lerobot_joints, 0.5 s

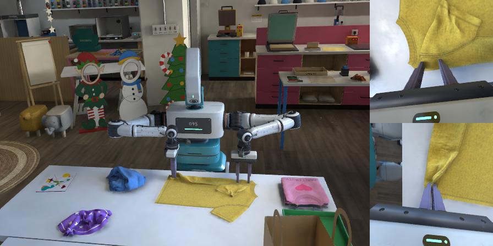R joints 99 33 -93 131 97 -87 8, 297 -94 787, 0 0 -100, 100 0 0, 5. L joints 122 74 -121 138 96 -84 60, 304 283 777, 1 0 -100, -1 -100 0, 45. Torso joints 195. Base. Camera 1930 280 1725, -92 -17 -35, -17 99 -4
{"right_j1.pos": 99.2, "right_j2.pos": 32.9, "right_j3.pos": -93.0, "right_j4.pos": 131.1, "right_j5.pos": 97.1, "right_j6.pos": -86.6, "right_j7.pos": 7.9, "right_grip.pos": 4, "left_j1.pos": 122.2, "left_j2.pos": 74.5, "left_j3.pos": -120.9, "left_j4.pos": 137.9, "left_j5.pos": 95.6, "left_j6.pos": -83.9, "left_j7.pos": 60.5, "left_grip.pos": 35, "t1.pos": 194.5, "forward.pos": 0.0, "left.pos": 0.0, "turn_left.pos": 0.0}

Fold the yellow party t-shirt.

{"right_j1.pos": 101.4, "right_j2.pos": 34.7, "right_j3.pos": -90.3, "right_j4.pos": 132.1, "right_j5.pos": 101.1, "right_j6.pos": -88.5, "right_j7.pos": 7.3, "right_grip.pos": 5, "left_j1.pos": 121.9, "left_j2.pos": 74.6, "left_j3.pos": -121.2, "left_j4.pos": 137.8, "left_j5.pos": 95.4, "left_j6.pos": -83.8, "left_j7.pos": 60.3, "left_grip.pos": 35, "t1.pos": 194.3, "forward.pos": -0.1, "left.pos": 0.0, "turn_left.pos": 0.0}
